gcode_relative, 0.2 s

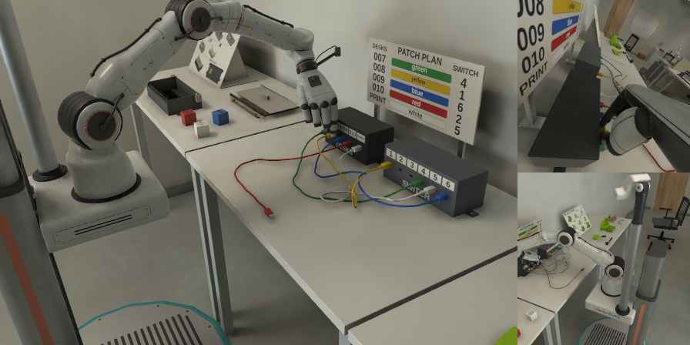R 748 27 65, 15 -7 -99, -31 -95 2, 0, tips 16 52 175, 23 80 178, 9 64 89, -15 61 79, -31 59 72. Base. Camera -31 -1128 663, 36 81 -47, 89 -44 -7

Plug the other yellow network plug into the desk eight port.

G91 G1 X0.0 Y-0.5 Z-0.2 A0.0 B0.0 C0.0 S0.2
